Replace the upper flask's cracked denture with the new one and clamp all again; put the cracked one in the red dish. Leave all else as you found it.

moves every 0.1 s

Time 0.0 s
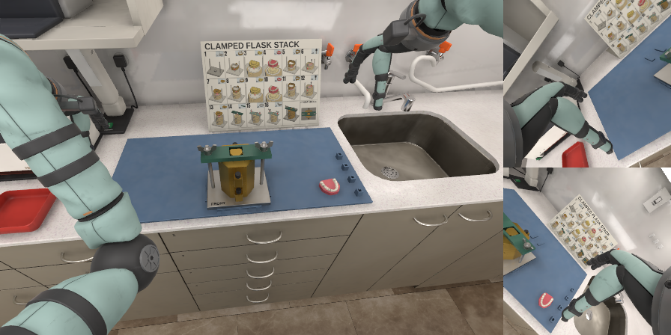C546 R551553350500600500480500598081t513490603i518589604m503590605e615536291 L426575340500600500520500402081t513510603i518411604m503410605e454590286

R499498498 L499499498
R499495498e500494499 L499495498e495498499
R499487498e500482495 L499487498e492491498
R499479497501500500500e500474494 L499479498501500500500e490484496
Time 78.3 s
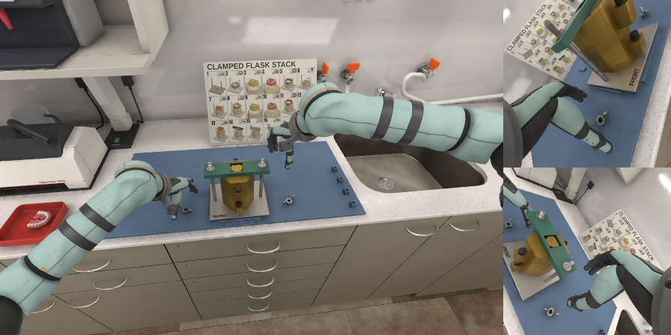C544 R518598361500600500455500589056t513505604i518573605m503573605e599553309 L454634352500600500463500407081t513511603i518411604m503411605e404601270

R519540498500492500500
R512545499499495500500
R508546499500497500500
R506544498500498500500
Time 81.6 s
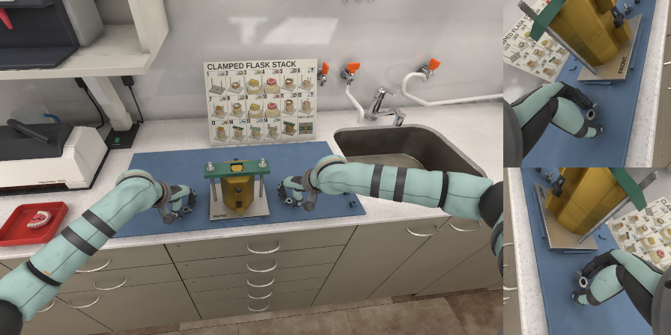C544 R529641360500600500434500575034t513516604i518562605m503563605e603574303 L454641351500600500454500411037t513485605i518436605m504435605e404602268

Rt501508499i500495499m500497499 Lt500497500m500505500
R499499499t500501500i500499500m500499500 L500499499t500498500m500500499
Rt500506499i500495499m500497499 Lt501492499i500506499m500503499
Rt499500500i500499500m500498500 Lt500497500i500503500m500505500
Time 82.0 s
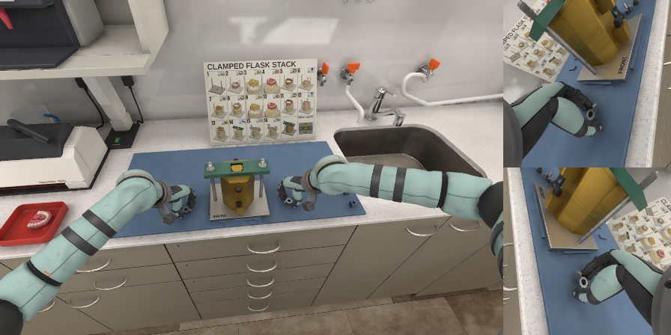C544 R529641360500600500434500575029t513520604i518560605m503562605e603574303 L454641352500600500454500411032t513483604i518440605m504437605e404602268

R500498499t500506500i500494500m500493500 Lt500492500i500508500m500510501
Rt500509501i500491501m500489501 Lt500490500i500510500m500511500
Ri500490501m500489501 Lt500496500i500502500m500504500
Rt500503500i500498500m500499500 Lt500494499i500504499m500501499
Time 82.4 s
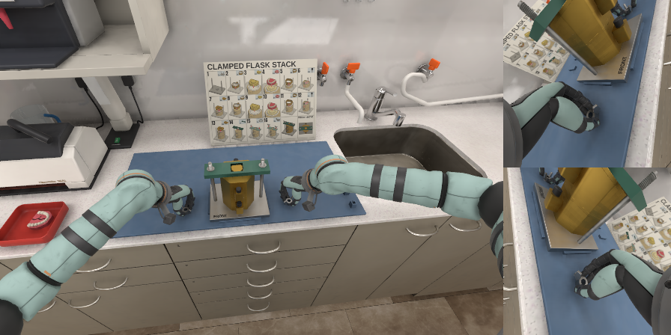C544 R529641360500600500434500575013t513526605i518553606m503552606e603574303 L454641352500600500454500411015t513475605i518447605m504447605e404602268

Rt501507497i500496498m500500498 Lt501490497i500506498m500502499
Rt501513494i499493496m500499497 Lt501486495i500510497m500504498
Rt501513495
Rt501512496i499491497m501495499 Li499509497m500504499
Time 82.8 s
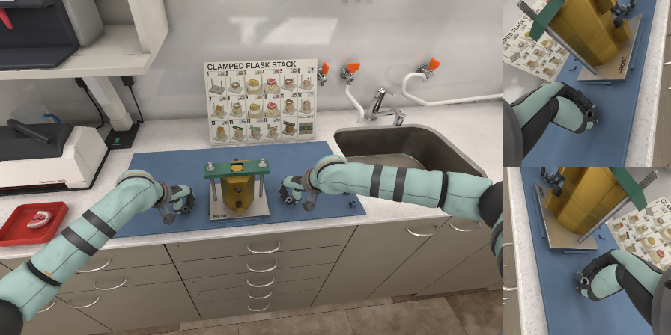C544 R529641360500600500434500575011t513529603i517552605m503554604e603574303 L454641352500600500454500411011t513471603i518449605m503447604e404602268

L500497499
R499496499t501510497 Lm500505499
R499494499m500495498 L499495499
R500493499t501512496e500493503 L499492499
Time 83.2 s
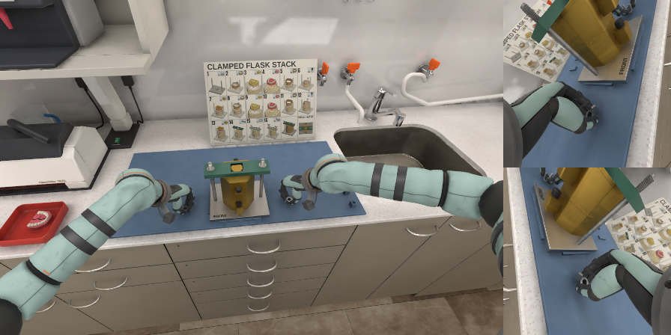C544 R529640360500600500434500575011t513528604i517551605m504553605e603573303 L454640352500600500454500411011t513472603i517449605m503448605e404602269

R500488499 L500487499
R499480499 L501481499
R497469499 L502470500
R494461499500501500500 L505461500500499500500
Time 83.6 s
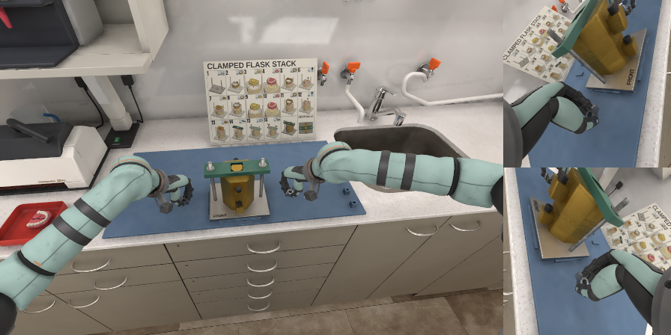C544 R528629360500600500434500575011t513528604i517551605m503552605e604567304 L455629352500600500454500411011t513472603i517449605m503448605e403598270

R491455500 L508455501
R489452501500502500500 L510452503500498500500
R489452501 L510452504500497500500
R489452501499502500500 L511452504500497500500
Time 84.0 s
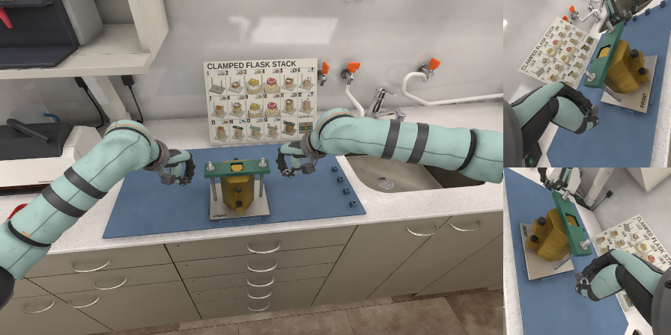C544 R524612361500600500436500577011t513528604i517551605m503552605e603558306 L458612353500600500457500410011t513472603i517449605m503448605e403589278

R485454501500503500500 L515454505500497500500
R479459502500504500500 L519459506500496500500
R470472503500505500500 L527472509500494500500
R466487505500506500500 L531488511500493499500
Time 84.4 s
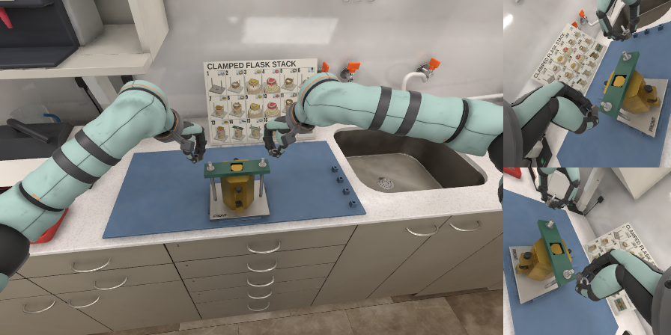C544 R513595363500600500442500581011t513528604i517551605m503552605e596550312 L469595358500600500464500407011t513472603i517449605m503448605e409578287

R475500504500504500500 L524501509500495499500
R486507501501502500500 L512507504501497500500
R494505499501501500500 L504505500
L501501498
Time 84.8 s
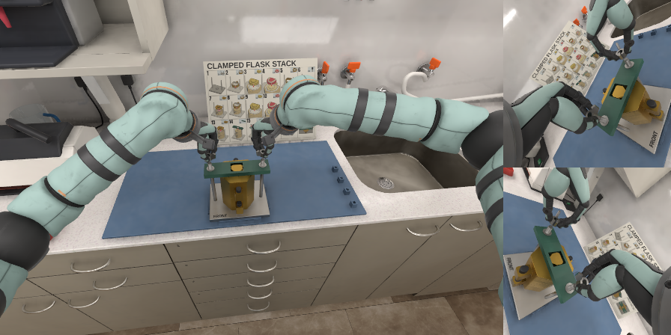C544 R508597363500600500445500583011t513528604i517551605m503552605e589551315 L474597360500600500468500405011t513472603i517449605m503448605e415578290

R500499497
R500499498
hold
hold
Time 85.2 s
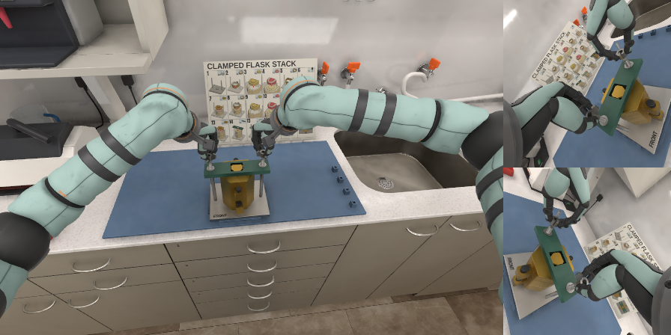C544 R508597364500600500445500583011t513528604i517551605m503552605e589552315 L474597360500600501468501405011t513472603i517449605m503448605e415578290

hold
R500499499 Lt501489497m501505497
hold
hold
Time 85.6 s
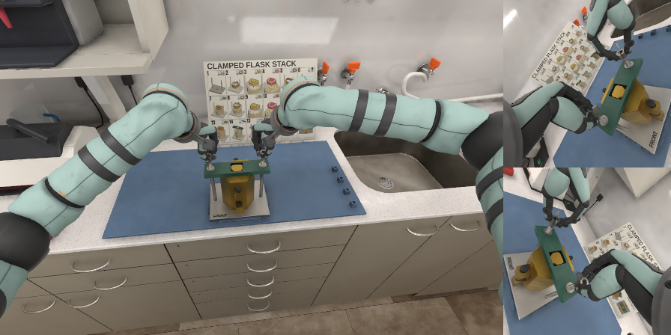C544 R508597364500600500445500583011t513528604i517551605m503552605e590552315 L475597360500600501468501405011t513472604i517450605m504448604e415578290

R499500497500505500500 L500500497500495500500
R498502496500509500500 L500503495500490500500
R498502496500506500500 L500504496500493500500
R499503497 L500503498
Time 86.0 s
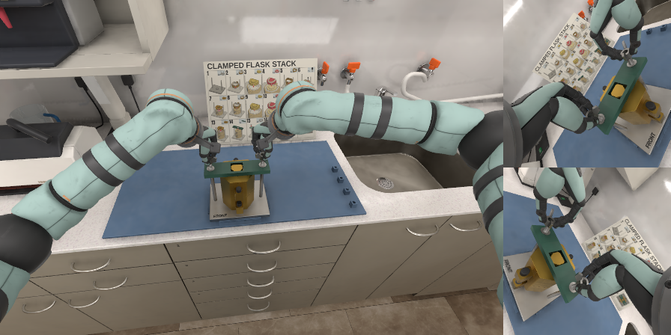C544 R507599363500600500452500588011t513528604i517551605m503552605e589552316 L475599359500600500477500403011t513473604i517450605m504448604e416579290

R500504499 L499504499
R500504499 L499504499
R500505498 L499505498
R499506498 L499507498t501487496i500506498m500503499
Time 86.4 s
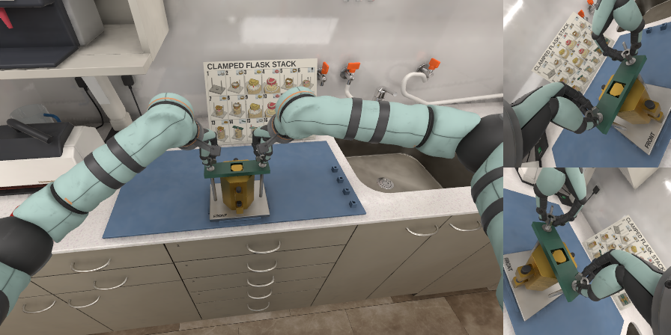C544 R508601363500600500452500588011t512529603i517551605m503553605e589553316 L475601359500600501477501403011t513473604i517451604m504449603e416580290

R499505499 L499508499
R499502499 L499507499
R499500499
hold
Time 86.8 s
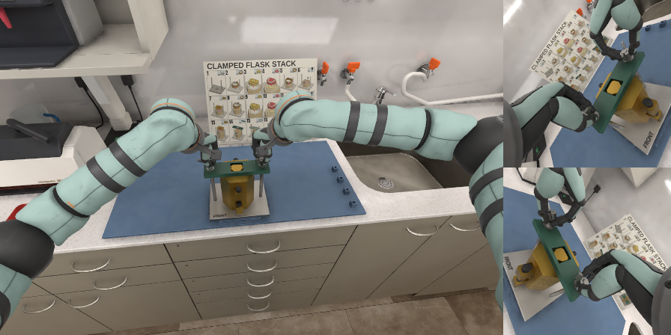C544 R507603363500600500452500588011t512529603i517551605m503553605e588554316 L475603359500600500477500403004t514468603i518454603m504449603e416581289

Lt499494498m500504499
Lt499493498i500503500m500505499
hold
Lt499492497m500505498
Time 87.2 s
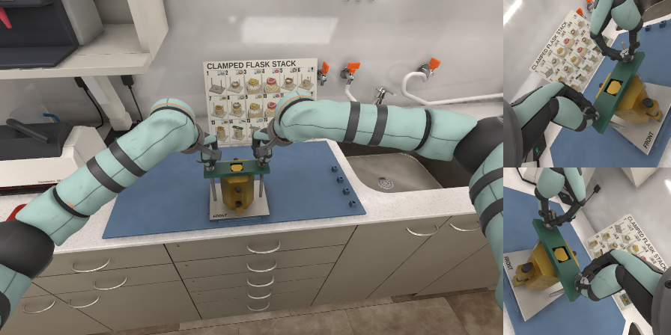C544 R507603363500600500452500588011t512529603i517551605m503553605e588554316 L475603359500600500477500403002t514468603i518456604m504450604e416581289

Lt499491497i500503499m500506498
Rt501509497i500494498 Lt499493497i500502499m500505498
R499497498t501503499i500498499m500498499 Lt499497499i500501500m500502500
Rt500499500i500501500m500501500 L498497499t500501500i500499500m500499500
